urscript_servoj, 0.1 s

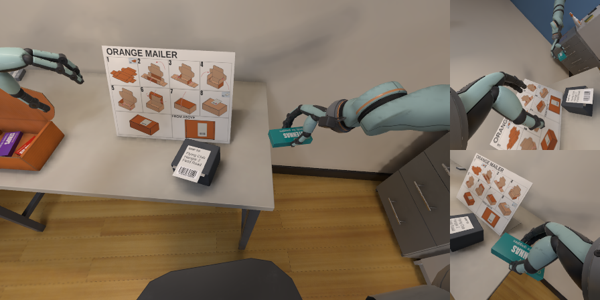R joints 94 95 -104 134 60 -35 100, 423 -231 201, 0 41 -91, 100 0 0, 40, tips 13 10 104, 18 63 105, 4 63 105. L joints 54 91 -37 108 -56 55 119, 460 237 347, 18 -38 -91, -38 83 -42, 69, tips 13 2 104, 18 -80 105, 3 -80 105. Torso joints 287. Base. Head -8 49. Camera 110 -15 587, 59 -10 -80, -15 -99 1
servoj([1.6357, 1.6538, -1.8176, 2.3361, 1.0554, -0.6190, 1.7410]) # right
rq_move(127) # right
set_thumb([0.013, 0.010, 0.104]) # right
set_index([0.018, 0.063, 0.105]) # right
set_middle([0.004, 0.063, 0.105]) # right
servoj([0.9354, 1.5887, -0.6398, 1.8935, -0.9740, 0.9529, 2.0790]) # left
rq_move(35) # left
set_thumb([0.013, 0.002, 0.104]) # left
set_index([0.018, -0.080, 0.105]) # left
set_middle([0.003, -0.080, 0.105]) # left
set_torso([0.287])
set_base([0.000, 0.000, 0.0000])
set_head([-0.1481, 0.8472])

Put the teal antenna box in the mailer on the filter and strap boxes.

servoj([1.6366, 1.6542, -1.8167, 2.3389, 1.0549, -0.6227, 1.7442]) # right
rq_move(176) # right
set_thumb([0.012, 0.020, 0.103]) # right
set_index([0.017, 0.057, 0.104]) # right
set_middle([0.004, 0.060, 0.104]) # right
servoj([0.9318, 1.5914, -0.6372, 1.8946, -0.9697, 0.9521, 2.0757]) # left
set_thumb([0.013, 0.001, 0.104]) # left
set_base([0.006, 0.048, -0.0153])
